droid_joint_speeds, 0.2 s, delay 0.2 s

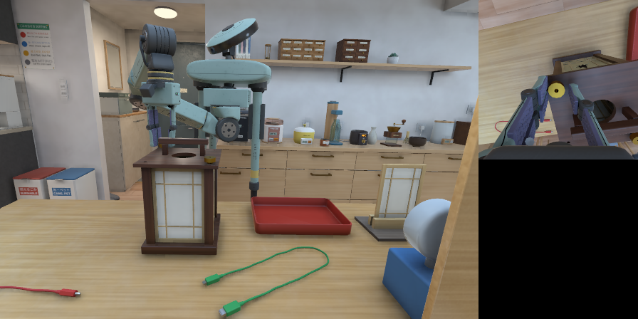R joints 62 110 -69 93 113 -109 -138, 693 -90 1049, 0 0 -100, 5 100 0, 33. Torso joints 612. Base. Camera 1322 182 1159, -97 -10 -24, -11 99 3

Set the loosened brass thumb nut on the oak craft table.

[0.08, 0.25, -0.21, -0.02, 0.21, 0.23, 2.09, 0.73, -0.004, 0.000, 0.000, 0.00]
